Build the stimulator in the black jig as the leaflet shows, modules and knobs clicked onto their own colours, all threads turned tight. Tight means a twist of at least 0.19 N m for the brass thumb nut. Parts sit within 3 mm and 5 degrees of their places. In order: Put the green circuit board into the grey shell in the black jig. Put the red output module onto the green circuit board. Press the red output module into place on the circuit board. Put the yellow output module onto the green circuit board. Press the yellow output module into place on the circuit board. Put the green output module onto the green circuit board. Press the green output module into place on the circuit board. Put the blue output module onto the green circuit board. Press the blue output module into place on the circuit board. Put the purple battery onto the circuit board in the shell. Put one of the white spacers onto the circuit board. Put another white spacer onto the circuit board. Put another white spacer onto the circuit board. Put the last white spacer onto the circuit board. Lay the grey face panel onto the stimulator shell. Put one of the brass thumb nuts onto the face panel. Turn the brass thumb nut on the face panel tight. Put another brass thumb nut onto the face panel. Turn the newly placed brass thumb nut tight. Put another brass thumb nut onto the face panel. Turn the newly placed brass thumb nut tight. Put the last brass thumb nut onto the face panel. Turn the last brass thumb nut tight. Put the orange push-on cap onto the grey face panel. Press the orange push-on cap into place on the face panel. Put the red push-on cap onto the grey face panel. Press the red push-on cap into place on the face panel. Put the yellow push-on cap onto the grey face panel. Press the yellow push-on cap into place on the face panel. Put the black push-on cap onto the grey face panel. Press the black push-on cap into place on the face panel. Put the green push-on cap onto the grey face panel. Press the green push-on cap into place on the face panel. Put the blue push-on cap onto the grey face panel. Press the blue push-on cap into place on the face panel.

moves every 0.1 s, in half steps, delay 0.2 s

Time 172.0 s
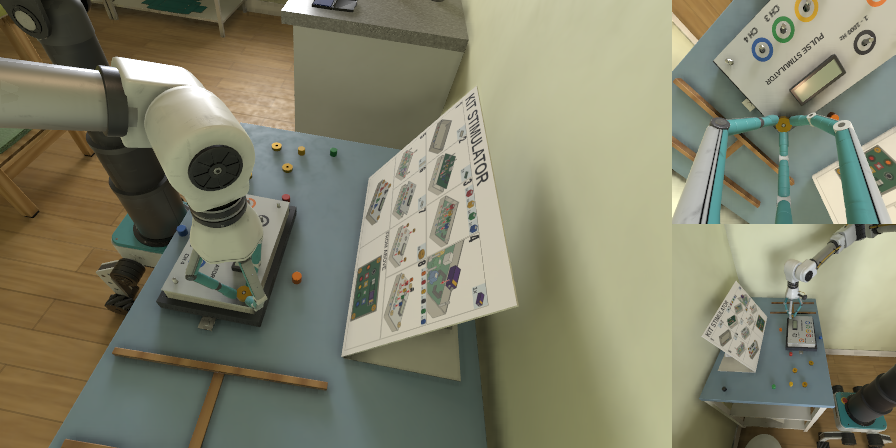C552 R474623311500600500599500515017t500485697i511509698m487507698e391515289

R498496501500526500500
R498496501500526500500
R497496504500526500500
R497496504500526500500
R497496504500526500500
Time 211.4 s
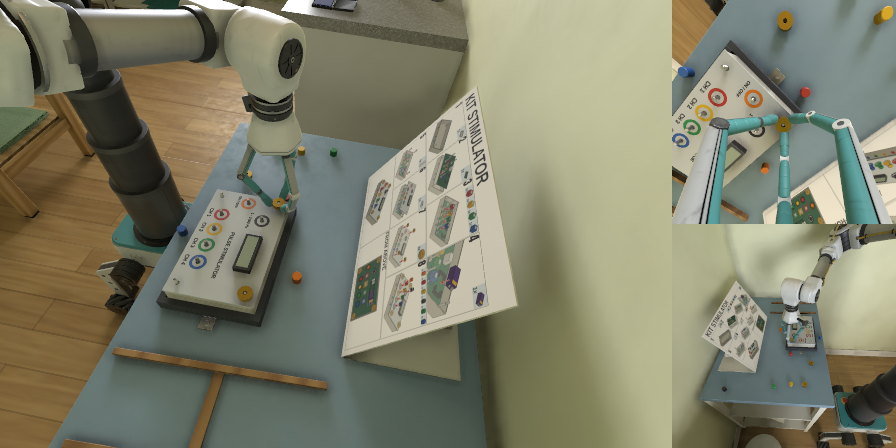C552 R483623360499600501599501488018t500484698i513506699m487508698e416525302

R497496499499658498500t501513496i484491493m512488494e484522499
R496496502500656500500t501511497i486492495m509489496
R496496502500656500500t501513496i484491493m512488494
R496496502500650500500t501511497i487493495m510490496e488522504
R497496504500612500500t500504499i496498499m504497499
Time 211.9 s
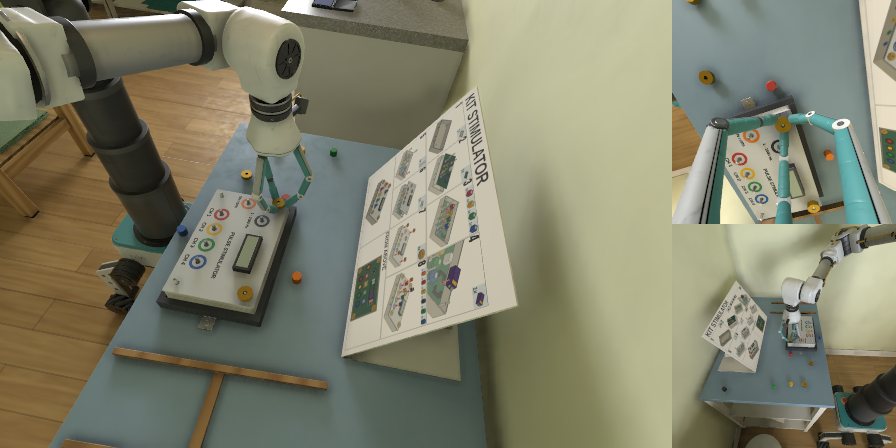C552 R483623359500600501532501405019t500483698i513506699m486508699e413530302

R496496505500560500500t500499500i501500500m500501500
R497496506500484500500i501501500m499501500
R498496505500420500500t500498500i501501500
R497496504500378500500t500498500i501501500m498500500e511476494
R499496503500360500500t500497500i502500500m498501500
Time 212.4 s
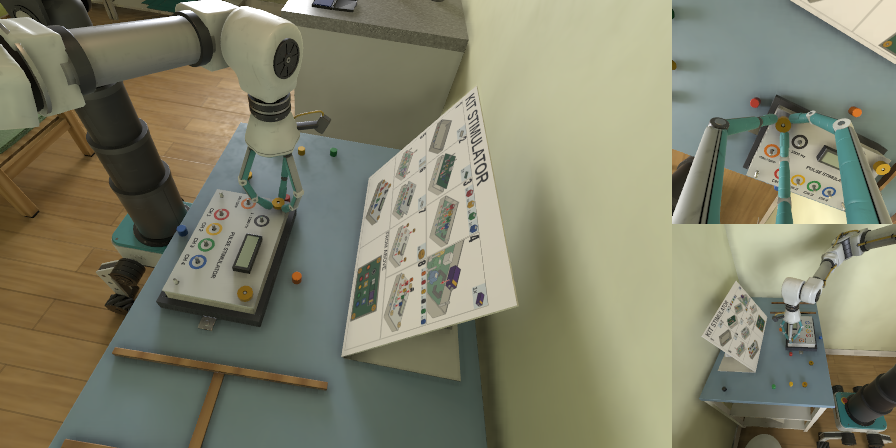C552 R482623359500600501484501401023t500482699i515508699m485510699e412532303

R498498501500356500500t500499499i502500499
R498498501500354500500t500499500i503501500m498501500
R498498501500354500500t500499501i503502500m498501500e509474495
R497498504500354500500t500498501m498501500
R499496503500354500500t500498501i502502501
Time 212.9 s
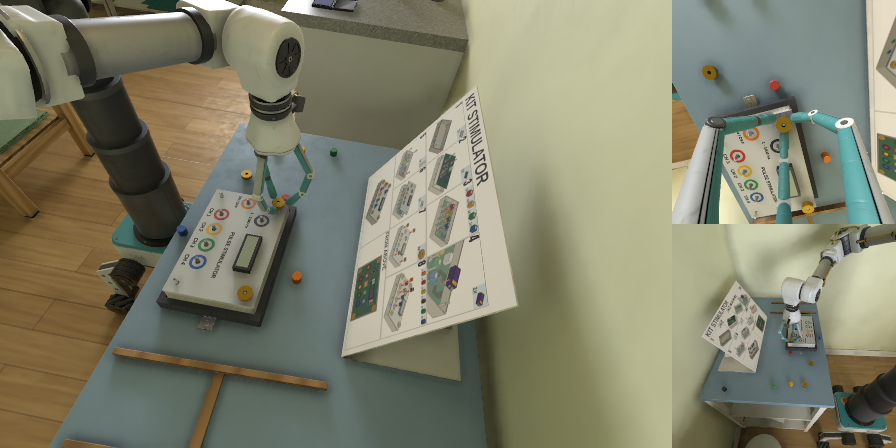C552 R482622359500600501573501432028t500479698i518509699m482511699e414527302

R499496503500354500500
R499496503500354500500m499500500e510476497
R499498503500354500500
R499498503500352500500
R499498503500352500500e508476498
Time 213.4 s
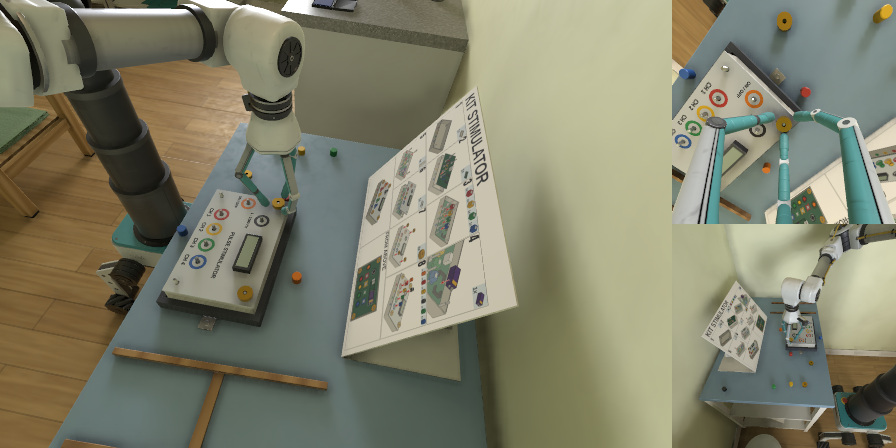C552 R482622359499600500596500529033t500477700i520511700m480511699e417522302

R498498501500354500500
R499496503500354500500
R497498504500354500500
R497498504500354500500e508476498
R497498504500354500500
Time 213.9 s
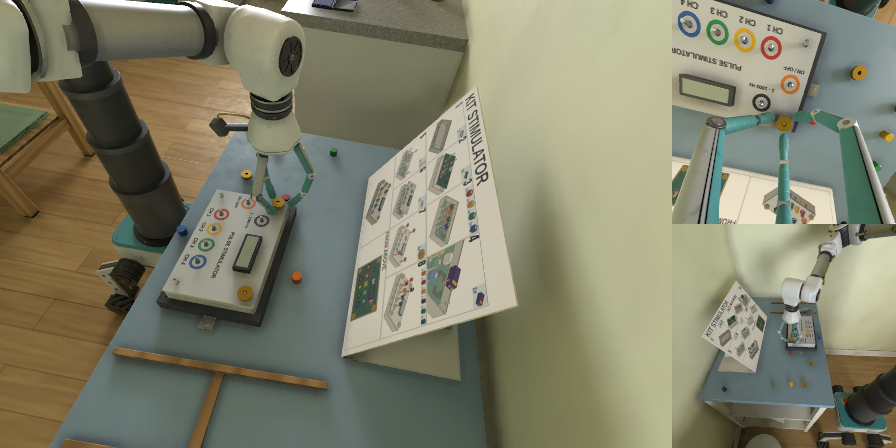C552 R482622359499600500523501597033t500477700i520511700m480511699e419518302

R498496501500354500500
R499496503500354500500
R498498501500354500500e507480501
R499498503500352500500
R499498503500352500500
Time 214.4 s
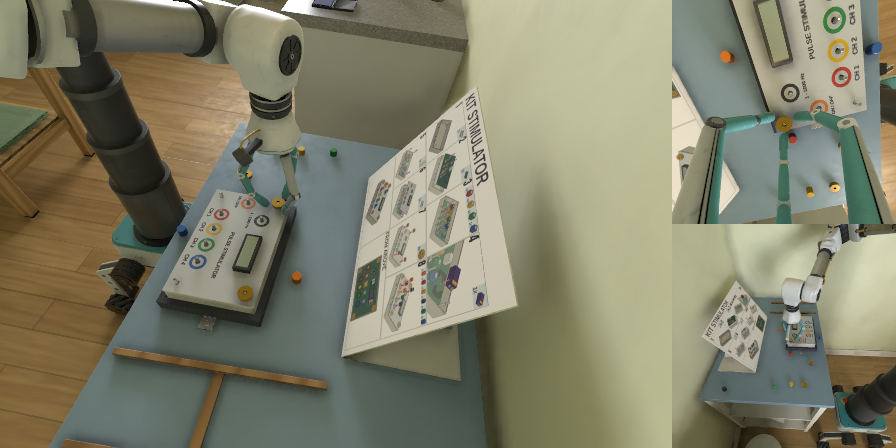C552 R482622359500600500428500569033t500477700i520511700m480511699e421514302

R498498501500354500500e507478501
R498496501500354500500t500503500i497499500m502499501
R496498502500354500500t500505500i495497500m504498501
R496498502500362500500t500505500i495497500m504498500e504480500
R497500504502400499500t500505500i495497500m505497500
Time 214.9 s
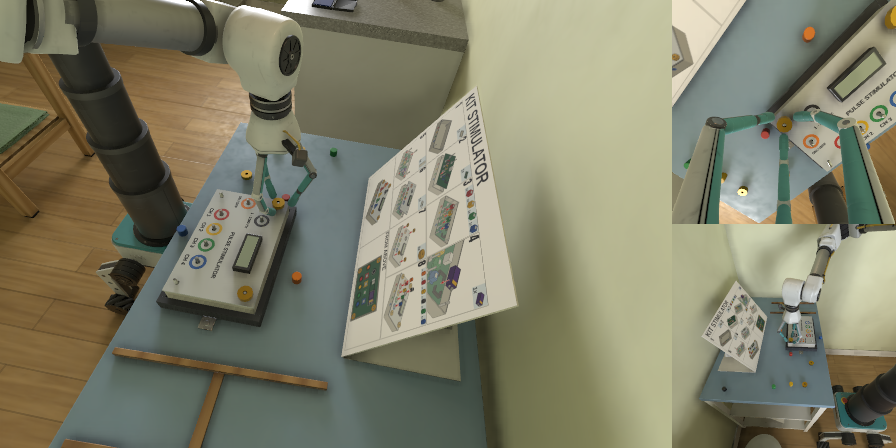C552 R483622359500600500404500472031t500479700i519511700m481511700e423509303

R499498503500444500500t500503499i496498498m504498498
Rt500507497i490494496m510494496
Rt500511496i485491494m515492494
hold
hold
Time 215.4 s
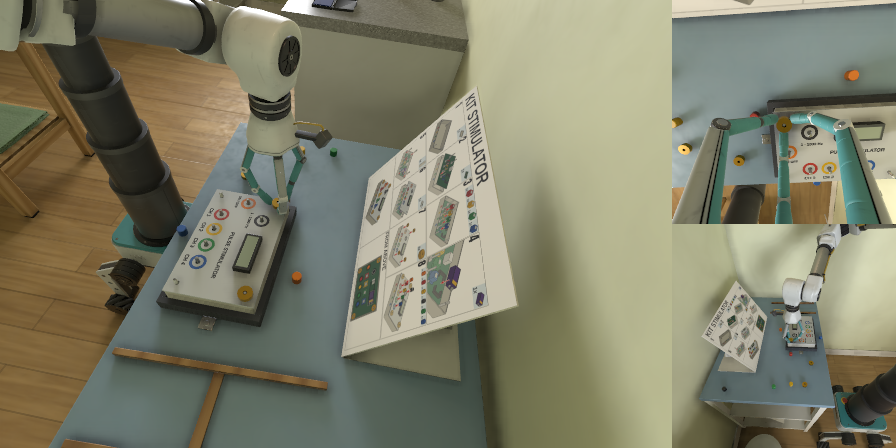C552 R482623359500600500432500426020t500484699i514508699m485508699e424508303

R497496504500550500500
R497496504500600500500e491514496
R498496501500638500500i486493495
R498496501499650498500
R499496503499654498500e489520497
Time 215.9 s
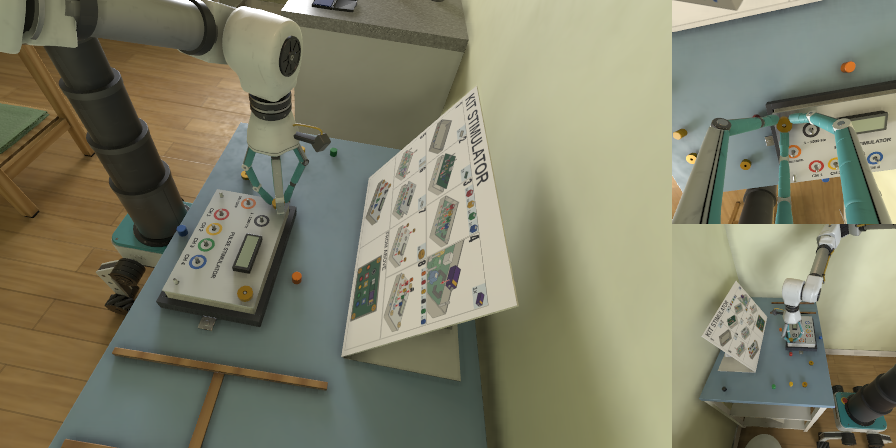C552 R482623359500600500413500451019t500485698i515507699m487509699e423509303

R499498503499656498500i485494495m512490495
R499496503500658500500
R499496503500658500500
R499496503500658500500i483494494m514490495e489518497
R499498503500656500500t500509497i485495495m513491495
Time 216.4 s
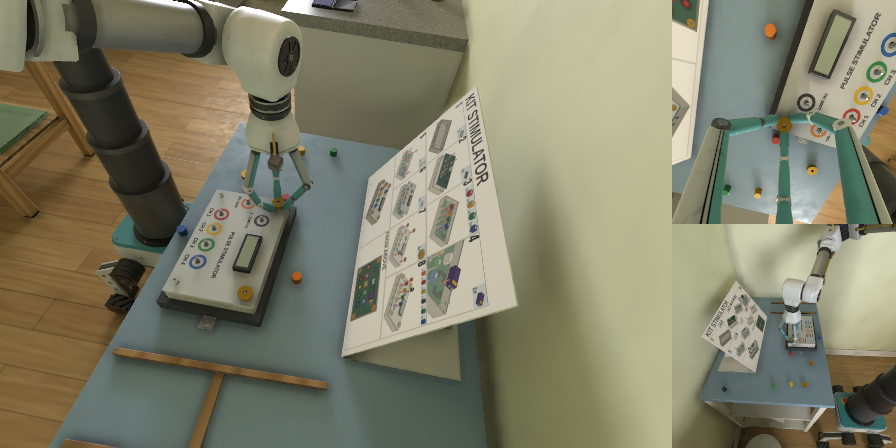C552 R482623359500600500417500556019t500485698i514507699m486508699e421514302

R499496503500656500500
R499496503500656500500
R499496503500658500500e487520498
R499496503500658500500
R499496503500658500500
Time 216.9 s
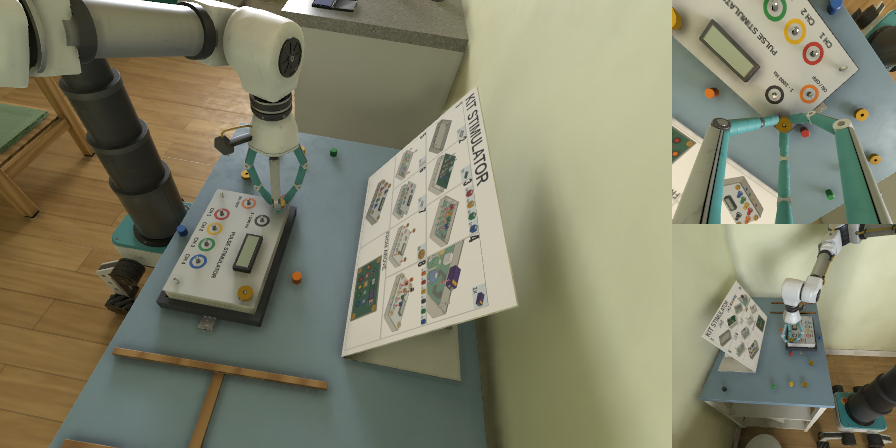C552 R482623359499600500513500599019t500485698i514507699m486508699e419519302

R499496503500656500500
R498496501498656501500e488520499
R498498501498656501500
R498496501500658500500
R498498501500658500500e486520499
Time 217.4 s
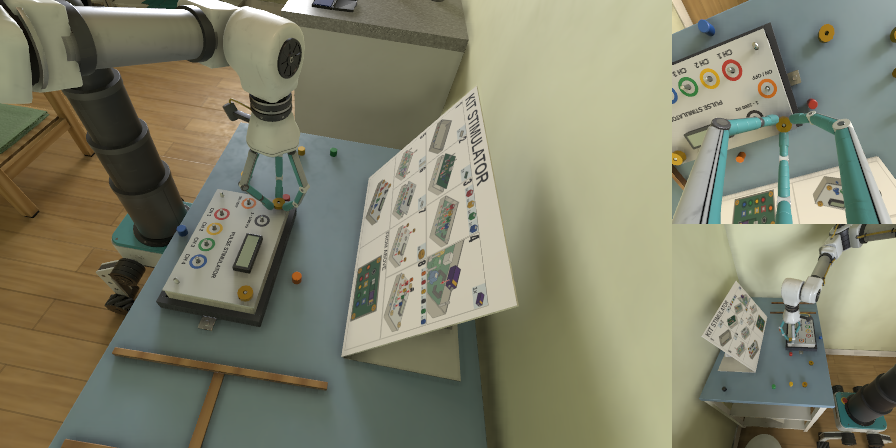C552 R482623360499600500595500532019t500485698i514507699m486508699e417523302

R498496501500658500500
R498496501500656500500
R498496501498656501500
R498496501498656501500e488522502
R498498501500658500500
